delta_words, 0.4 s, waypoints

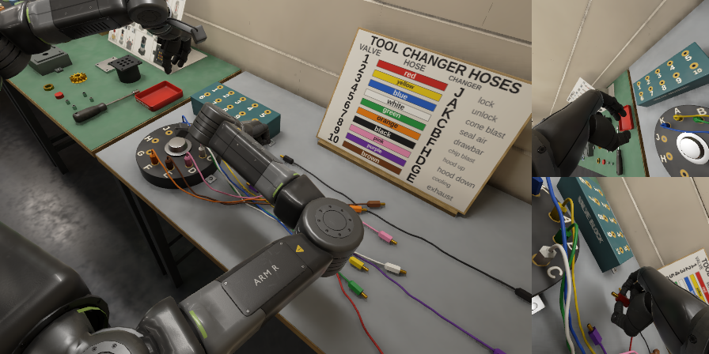R -25 581 617, 30 95 1, 30 -11 95, 4, tips 18 33 107, 18 58 107, 6 45 63, -10 43 56, -22 42 51. L -222 400 746, -32 94 12, -36 0 -93, 26, tips 15 -26 124, 24 -67 126, 7 -67 126, -10 -40 66, -22 -39 59. Base. Camera 645, 0 73 68, 100 0 0

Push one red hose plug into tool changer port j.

R left 15 up 28 near 7 tipnear 1 ccw 10 tipright 24 close 4t501508495i501492497m500500500r500499500l501499500 L right 118 down 2 near 91 tipaway 0 close 1t500500500i500499500m500500500r500500500l500500500 B500500500
